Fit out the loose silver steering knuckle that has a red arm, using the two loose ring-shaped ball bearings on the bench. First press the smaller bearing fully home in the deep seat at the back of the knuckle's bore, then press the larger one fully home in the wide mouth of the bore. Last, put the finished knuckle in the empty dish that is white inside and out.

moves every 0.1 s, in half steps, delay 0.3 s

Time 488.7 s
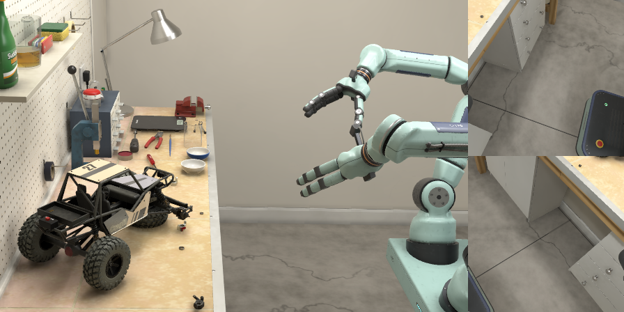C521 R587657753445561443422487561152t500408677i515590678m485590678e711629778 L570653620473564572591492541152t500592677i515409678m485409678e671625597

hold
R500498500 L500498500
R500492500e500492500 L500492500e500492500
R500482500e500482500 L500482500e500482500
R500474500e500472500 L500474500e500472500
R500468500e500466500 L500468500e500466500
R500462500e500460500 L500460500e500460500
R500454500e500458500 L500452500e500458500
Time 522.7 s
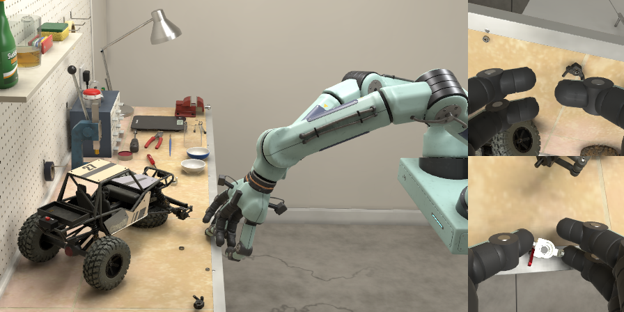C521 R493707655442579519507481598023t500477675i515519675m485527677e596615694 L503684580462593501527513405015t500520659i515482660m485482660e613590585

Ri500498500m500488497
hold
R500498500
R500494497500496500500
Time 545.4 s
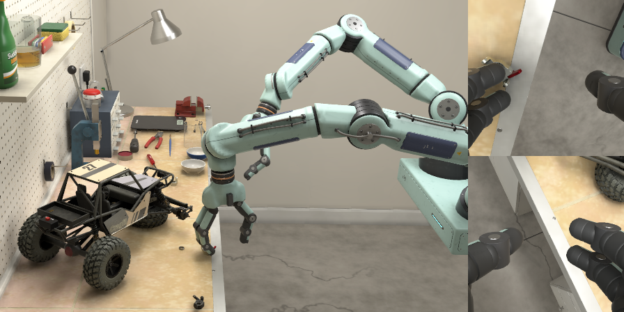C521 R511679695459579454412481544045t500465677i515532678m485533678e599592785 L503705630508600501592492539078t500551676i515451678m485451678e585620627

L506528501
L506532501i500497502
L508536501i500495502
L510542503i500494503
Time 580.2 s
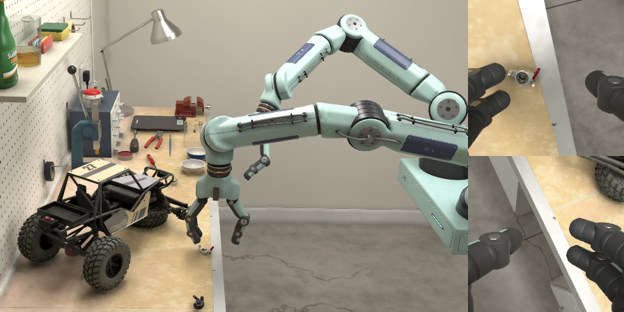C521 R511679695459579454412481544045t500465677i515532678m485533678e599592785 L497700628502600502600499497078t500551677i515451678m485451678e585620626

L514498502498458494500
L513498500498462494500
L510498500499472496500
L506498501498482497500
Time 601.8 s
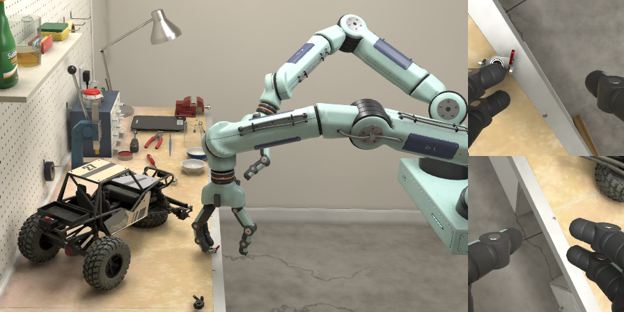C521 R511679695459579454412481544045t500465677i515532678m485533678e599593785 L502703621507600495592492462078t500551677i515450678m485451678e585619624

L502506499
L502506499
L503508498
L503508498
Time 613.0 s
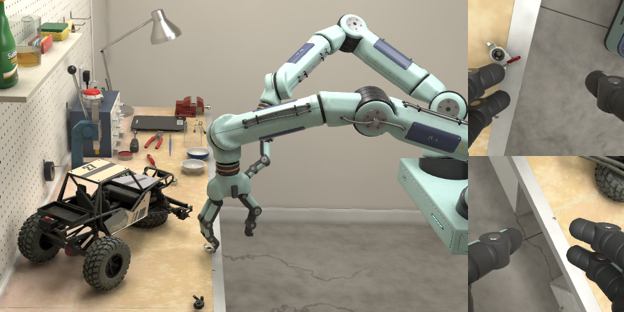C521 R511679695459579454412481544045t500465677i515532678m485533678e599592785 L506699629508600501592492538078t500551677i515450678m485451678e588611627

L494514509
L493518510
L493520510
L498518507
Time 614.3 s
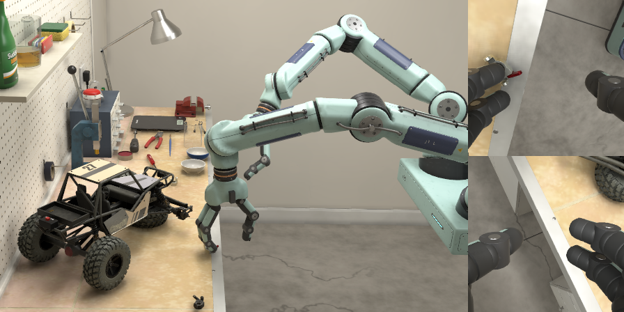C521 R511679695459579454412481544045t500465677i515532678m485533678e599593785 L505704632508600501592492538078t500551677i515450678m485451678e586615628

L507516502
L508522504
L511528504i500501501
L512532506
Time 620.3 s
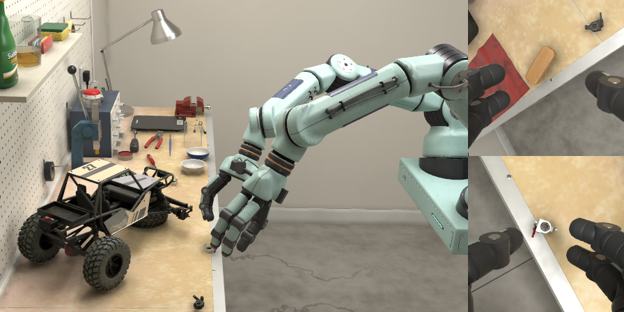C521 R499691636462585462414483549045t500465677i515532678m485533678e583614727 L506663551455587479543542580078t500551677i515450678m485451678e618577593

R498506497
R494516492500502500500
R489530486500504500500
R484542482500504500500
R482544483501504502500
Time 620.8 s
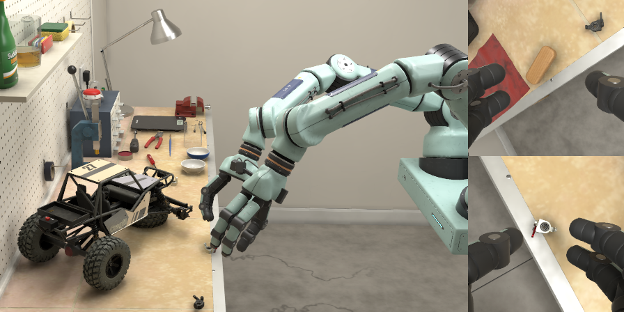C521 R498692636462585462414483549045t500465677i515532678m485533678e583615726 L506663551454587479543542580078t500551677i515450678m485451678e618577593

R484538485
R486530485
R489526488500502500500
R491520492
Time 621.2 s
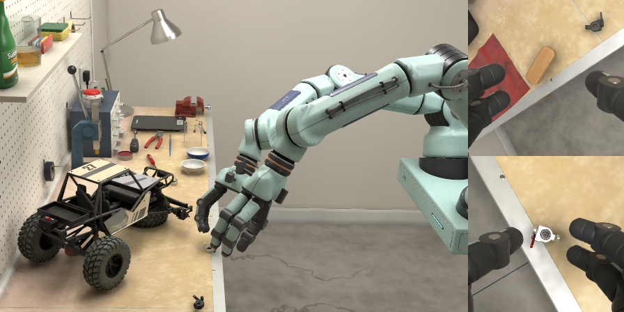C521 R495701632461585464416483551045t500465677i515532678m485533678e582624719 L506663550455587479543542580078t500551677i515450678m485451678e618577593

R494512495
R498506497
hold
hold
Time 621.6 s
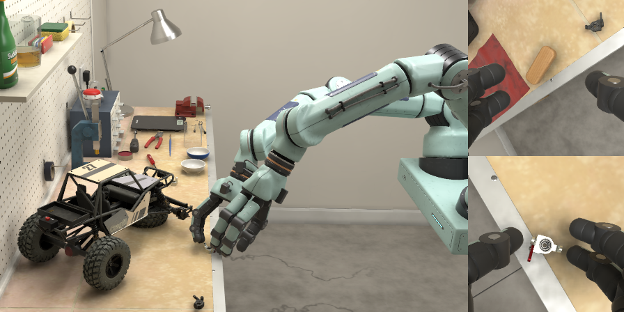C521 R493706630461585465416483552045t500465677i515532678m485533678e583629715 L506663550455587479543542580078t500551677i515450678m485451678e618577593

R500500500500498500500t500502500i500500501m500499500
Rt500503499i500499500m500498499
Rt500507498i500496499m500495499
R502500499t500511497i500492498m500492498
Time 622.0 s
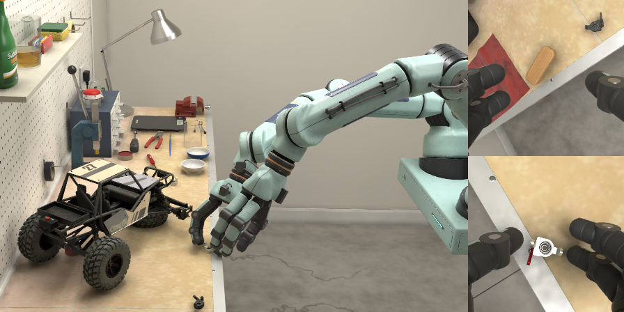C521 R493706630461585464416483551044t500466677i515532678m485533678e583630715 L506663551455587479543542580078t500551677i515450678m485451678e618577593

Rt500511497i500491498m500491498
Rt500499501i500500501m500500501
Rt500495502i500499501m500503501
Ri500497502
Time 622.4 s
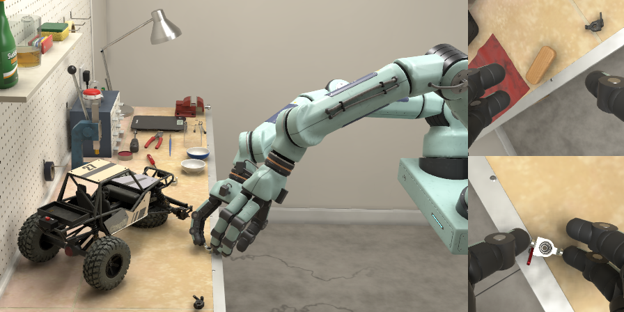C521 R493706629461585464416483551029t500475675i515526677m485527677e582630715 L506663551455587479543542580078t500551677i515450678m485451678e618577593

Ri500496501
Ri500495500
Ri500494499
Rt500504499i500497499m500497500
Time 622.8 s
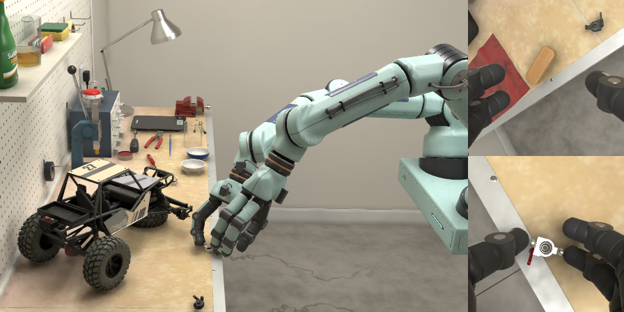C521 R493706629461585464416483551033t500471676i515524678m485530678e582630715 L506663551455587479543542580078t500551677i515450678m485451678e618577593

Rt500501500i500499500m500499500
Rt500504500i500499500m500496500
Rt500504500m500494500
Rt500504500m500490500
Rt500501500m500499500
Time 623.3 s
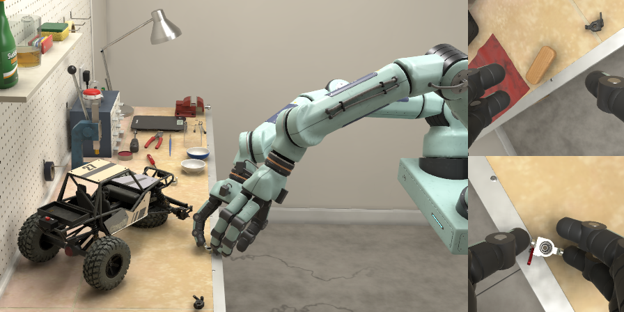C521 R493706629461585464416483551029t500473676i515520678m485528678e582630715 L506663551455587479543542580078t500551677i515450678m485451678e618577593

Rt500505498i500496499m500497498
Rt500510496i500493498m500494497
Rt500511496i500492497m500492497
Rt500510497i500494498m500490497
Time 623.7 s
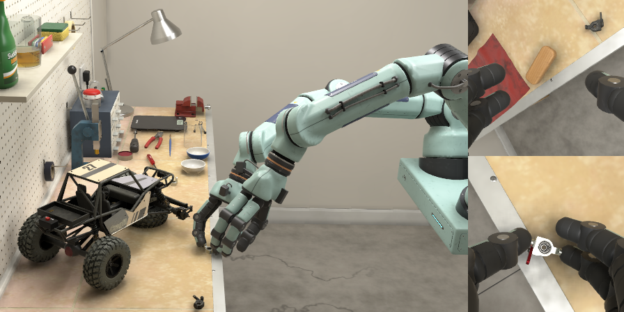C521 R493706630461585464416483551026t500474677i515519678m485526679e582630715 L506663551455587479543542580078t500551677i515450678m485451678e618577593

Rt500508498m500489497
Rm500488497
Rt500508498i500499500
Rm500487497
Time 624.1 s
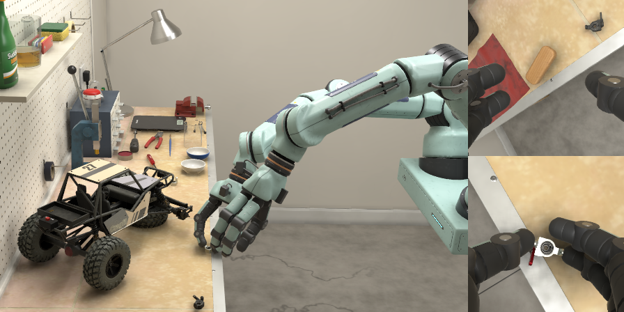C521 R493706629461585464416483551019t500478675i515511675m485528678e582630715 L506663551455587479543542580078t500551677i515450678m485451678e618577593

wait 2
R500496500
R500490500
R500478500
R501466504
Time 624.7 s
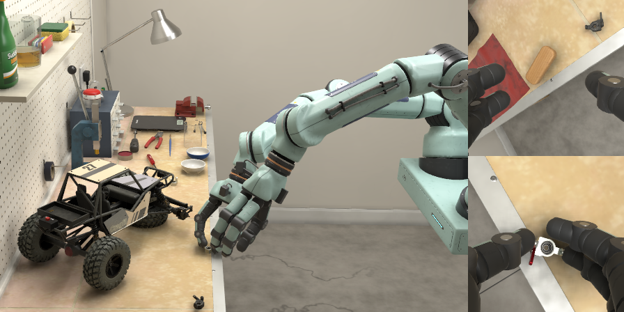C521 R493706629461585464416483551018t500478676i515510675m485527678e583630715 L506663551455587479543542580078t500551677i515450678m485451678e618577593

R502458523500502500500e500458523
R501458544500506500500e498446541
R503464570502508499500e498440561
R503472588500510497500e499438573
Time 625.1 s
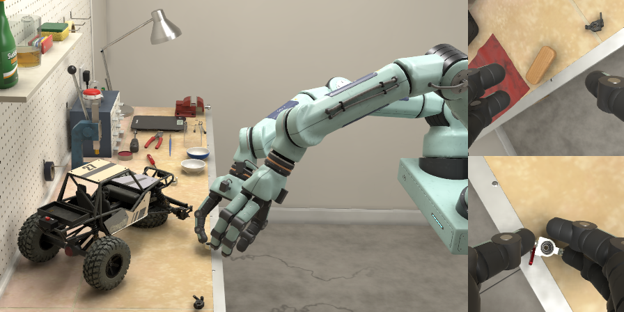C521 R493700631461585464416483551018t500478676i515510675m485527678e583625717 L506663550455587479543542580078t500551677i515450678m485451678e618577593

R501478599500512497500e502442576
R500480600500514497500
R497482600500514497500
R495482601502512499500t500509497i500499500m500486496
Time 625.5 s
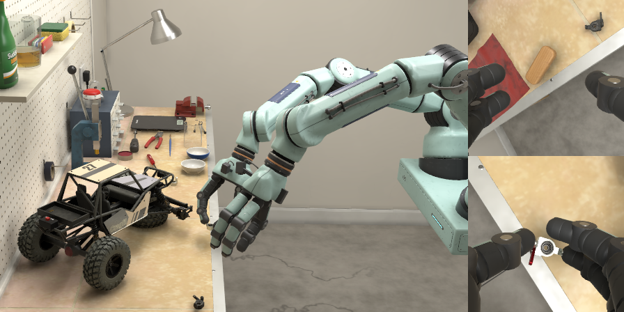C521 R493694646459585467419483557018t500478676i515510675m485527678e583611732 L506663551455587479544542580078t500551677i515450678m485451678e618577593

R494486602503512498500
R492488600502514496500
R491488599500514497500
R490490600500514500500
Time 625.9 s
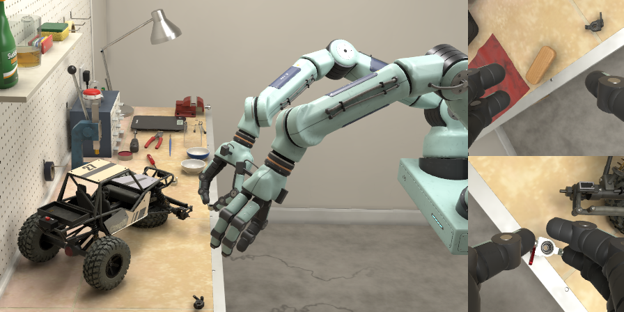C521 R493690668457585472425483564018t500478676i515509675m485527678e585602747 L506663550455587479543542580078t500551677i515450678m485451678e618577593

R490492600500514500500
R487494600502512499500e516482545
R485496601502512499500
R484496599500514500500
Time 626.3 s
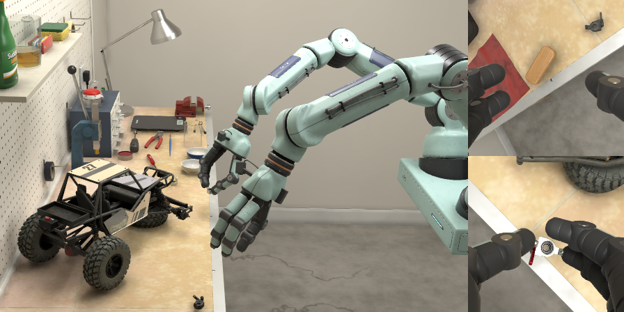C521 R491688692454586477433484573017t500478676i515509675m485527678e589597759 L506663551455587479543542580078t500551677i515450678m485451678e618577593

R484498599500514500500
R484502599500514500500
R481504599501514502500
R478504598501512502500
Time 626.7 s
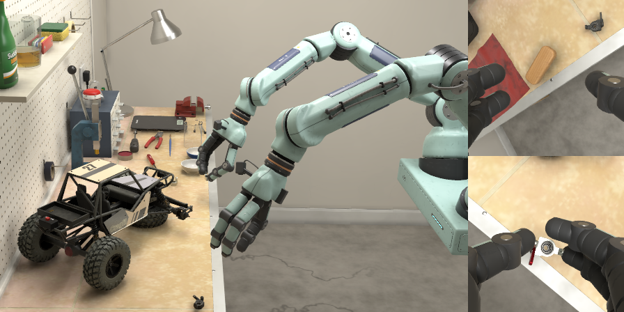C521 R488687711453586481440484578017t500478676i515509675m485527678e592595769 L506663551455587479543542580078t500551677i515450678m485451678e618577593

R478504598500512500500
R478508598500514500500
R476510598501514502500
R474512596500514503500
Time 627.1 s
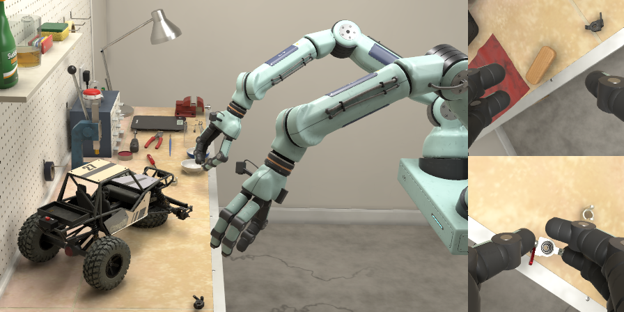C521 R484688733450586486447483583017t500478676i515509675m485527678e594597778 L506663550455587479543542580078t500551677i515450678m485451678e618577593

R472512593500512503500e500522527
R472512586500512503500e498524521
R479508566501510502500e496520515
R487506542501506502500e497514510
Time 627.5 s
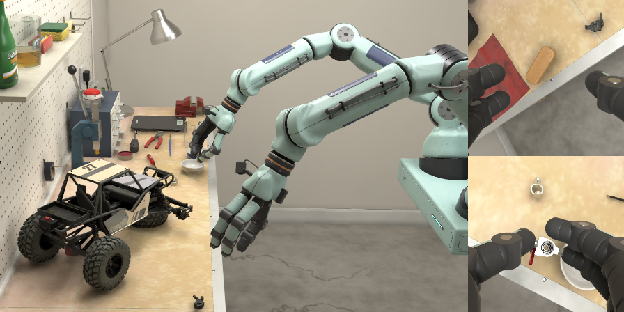C521 R479690754449585491456484589017t500478676i515509675m485527678e595601785 L506663551455587479543542580078t500551677i515450678m485451678e618577593

R493502518e500504503
hold
hold
hold
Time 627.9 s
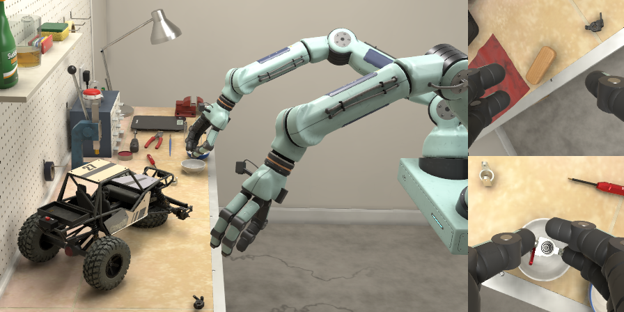C521 R475692766447585494462483591017t500478676i515509675m485527678e594605788 L506663551455587479543542580078t500551677i515450678m485451678e618577593

R501506502
R500516503
R498528501
R497534500t500508498m500485495
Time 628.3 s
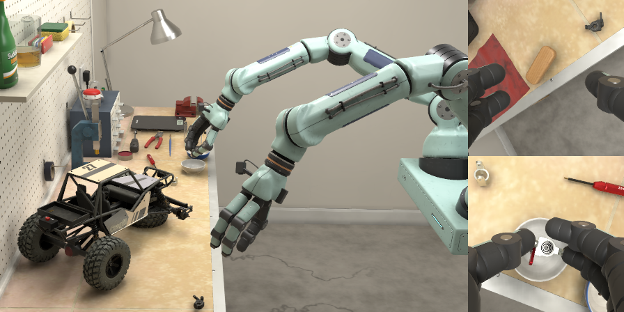C521 R475692766447585494462483591017t500478676i515509675m485527678e594605788 L506663551455587479543542580078t500551677i515450678m485451678e618577593

R500534500
R500528500
R500518500
R500510500
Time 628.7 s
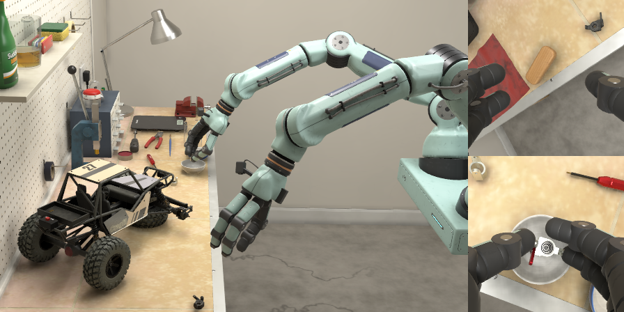C521 R474698767447585494462483591018t500478676i515509675m485527678e593608788 L506663551455587479543542580078t500551677i515450678m485451678e618577593

R500504500
R502502499
hold
hold
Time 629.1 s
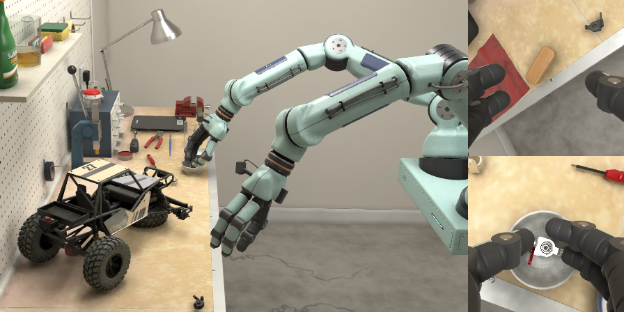C521 R474702767447585494462483591018t500477676i515509675m485527678e592610788 L506663551455587479543542580078t500551677i515450678m485451678e618577593

hold
R500500500
R500502500
R500504500
R501506502
R501506502
R500504500
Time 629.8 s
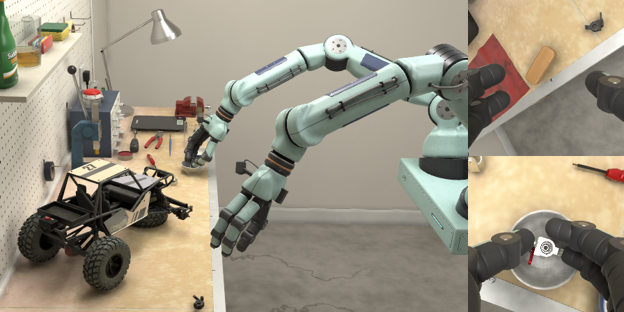C521 R474702766447585494462483591018t500477676i515509675m485527678e592610788 L506663551455587479543542580078t500551677i515450678m485451678e618577593

R500506500
R500500500
Rm500487496
hold
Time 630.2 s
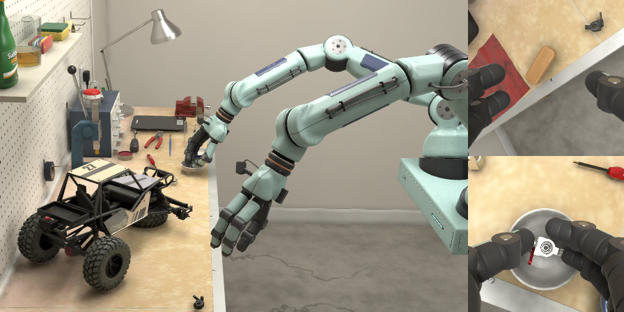C521 R475703767447585494462482591018t500477676i515509675m485527678e592610788 L506663551454587479543542580078t500551677i515450678m485451678e618577593

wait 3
Rt500507498m500490497
Rt500502499m500496499
R500498500t500499500m500501500
Ri500501500
Rt500499500i500502500m500501500
Rt500499500m500501500
Rt500496500i500504500m500503500
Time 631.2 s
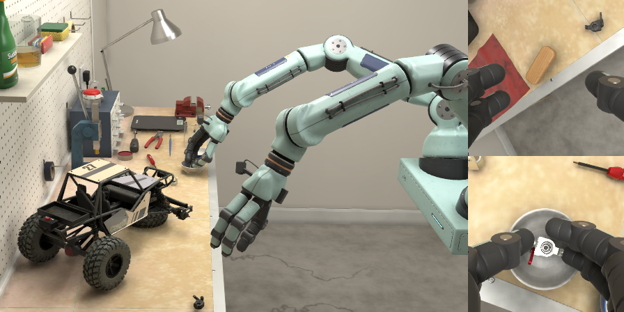C521 R475703767447585494462483591019t500476677i515509675m485528678e592610788 L506663551455587479543542580078t500551677i515450678m485451678e618577593

Rt500493500i500509501m500506500
Rt500493500i500514502m500507500
R500502500499500498500t500492501i500513503
Rt500492501i500509502m500508501
R500502500i500505501m500509501
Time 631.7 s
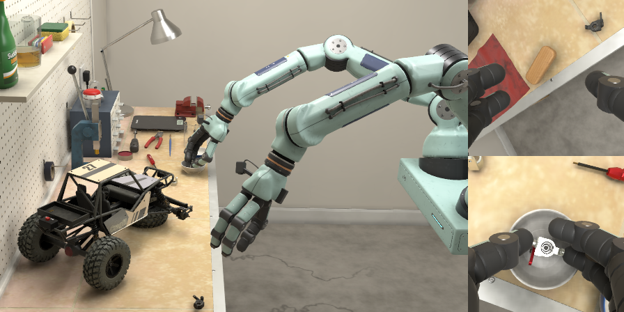C521 R475702767447585494462483591024t500475676i515515675m485529677e592610788 L506663551455587479543542580078t500551677i515450678m485451678e618577593

R500500500t500492502m500510502
R499498498t500494502m500505502
R499498498t500497501m500503501
R499496498t500503499i500497499m500499500
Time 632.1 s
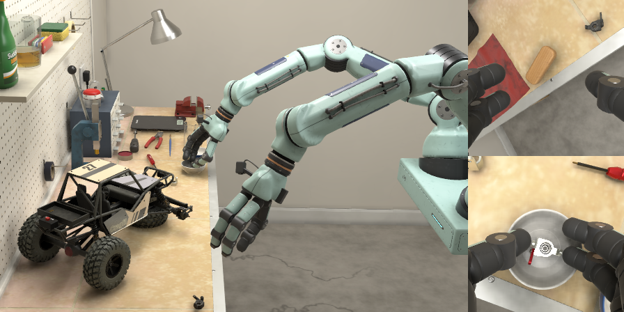C521 R475702767448585494462483591031t500473675i515526678m485529676e592610788 L506663551455587479543542580078t500551677i515450678m485451678e618577593

R502492499t500505499i500495499m500498500
R502480499t500503499i500497499
R502466499t500497501i500503501m500501501
R504450499t500489502i500510501m500506501
